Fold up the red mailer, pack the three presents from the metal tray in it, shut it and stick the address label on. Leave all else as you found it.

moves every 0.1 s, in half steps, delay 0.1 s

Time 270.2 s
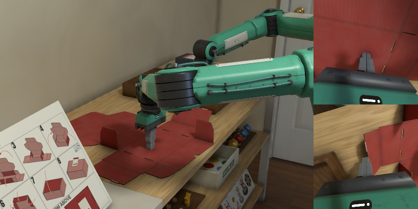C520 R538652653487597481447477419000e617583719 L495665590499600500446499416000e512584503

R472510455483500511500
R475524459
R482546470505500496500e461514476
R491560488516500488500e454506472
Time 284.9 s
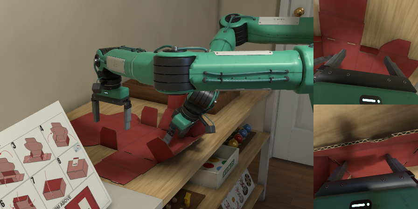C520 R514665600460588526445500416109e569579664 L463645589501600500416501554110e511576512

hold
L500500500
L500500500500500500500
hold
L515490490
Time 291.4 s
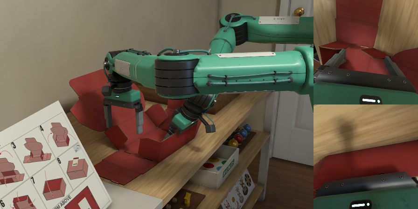C520 R514665600461589525446500416110e570579664 L477644580508600494417510554110e512575501

L544508469
L533518477499500497500
L522526485503500504482e505506478
L515530490505500507500e505506478
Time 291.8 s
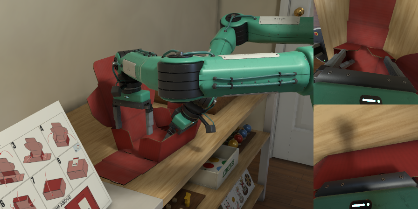C520 R514665600461589525446500416110e570579664 L483644576505600496416506554104e514575493

L512532495505500507474e505510482
L514530503503500504500e502510492
L515528515502500501484e498508508
L512530511e499516506
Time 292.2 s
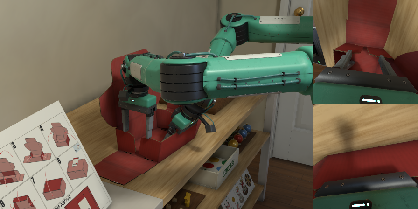C520 R514665600462589525446500416109e570579664 L487646576501600499416502555063e514575491

Le500514504
hold
hold
hold
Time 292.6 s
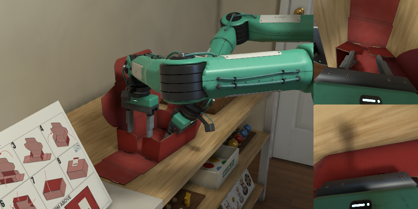C520 R514665600463590524446500416109e570578664 L487646577501600498416502554063e514575492

L496526503504500502500
hold
R502526501503500504500
R503496504497500496500
R502456505492500489460
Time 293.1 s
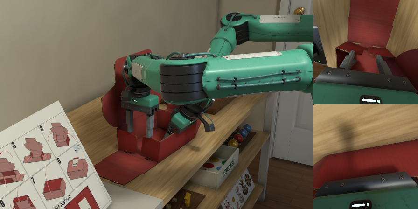C520 R514665600464590523446500416110e570578665 L487646577501600499416501555062e514575491

R494416511492500493460
R487398520494500499460
R492402532496500500460
R500406538495500502474
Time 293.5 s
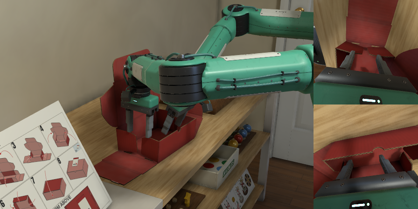C520 R512647603469593518446498416057e573567672 L486646577499600501416499555061e515575490

R513410543493500501500
R524416552494500499500
R533430561494500499500
R538446568494500499500
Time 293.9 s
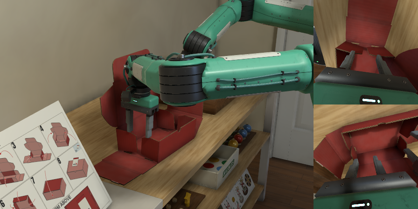C520 R516628614468594514446494416042e582557686 L486646577499600501416499555061e515575490

R545468577494500499500
R552486585494500499500
R552496588496500500500
R551502590496500500500
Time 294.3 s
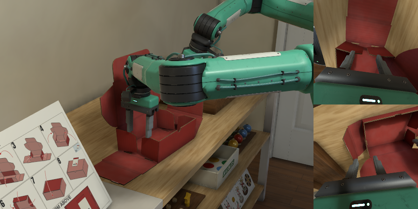C520 R526621631469594509446490416042e597555704 L486646577499600501416499554061e515575490

R549516586494500499500
R546534579494500499500
R537556566495500497500e565528544
R528574554494498499500
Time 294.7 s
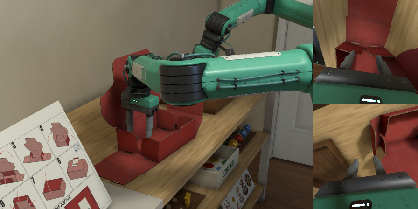C520 R537626649468595505446486417042e615560717 L486646577499600500416499554061e515575490

R514588533494498499500
R505598516494500499500
R496604503496500500500
R494598494496500500500
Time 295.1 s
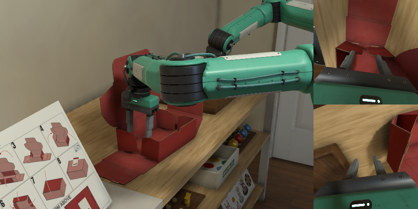C520 R540646656469595500447483417042e619572720 L486646577499600500416498554061e515575490

R494560494
hold
hold
hold
